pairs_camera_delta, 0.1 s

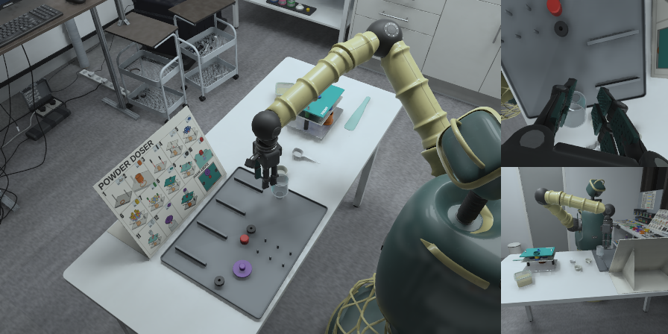R 50 34 1380, 1 66 75, -48 -65 59, 37. Base. Camera 1185, -1 -67 -75

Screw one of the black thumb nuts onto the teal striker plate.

position x=-19 y=+48 z=-14 rotation rx=-0.6 ry=-4.5 rz=-4.7 | base forward=+0 left=+0 turn_left=+0.0
